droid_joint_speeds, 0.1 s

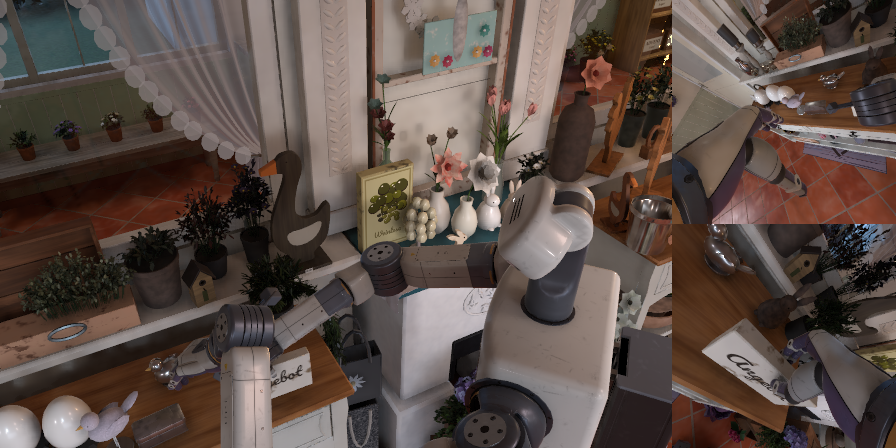R joints 75 -1 -94 58 -137 99 -85, 631 -29 981, -14 -23 -96, 79 -62 3, 23, tips 17 27 124, 24 65 126, 7 65 125, -10 43 56, -22 42 51. L joints 69 47 -41 114 57 -104 47, 550 234 1246, 0 0 -100, -100 0 0, 96, tips 15 12 123, 21 -106 124, 4 -106 125, -13 -107 122, -28 -104 102. Torso joints 826. Base. Camera 41 715 2032, 38 -73 -57, -90 -44 -4

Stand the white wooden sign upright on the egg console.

[-0.13, -0.10, -0.08, -0.22, -0.05, -0.16, 0.02, 0.91, 0.000, 0.000, 0.000, 0.000, 0.000, 0.000, 0.000, 0.000, 0.000, 0.000, 0.000, 0.000, 0.000, 0.000, 0.000, -0.01, 0.02, 0.01, 0.00, 0.01, 0.01, -0.01, 0.00, 0.000, 0.000, 0.000, 0.000, 0.000, 0.000, 0.000, 0.000, 0.000, 0.000, 0.000, 0.000, 0.000, 0.000, 0.000, 0.000, 0.000, 0.000, 0.00]
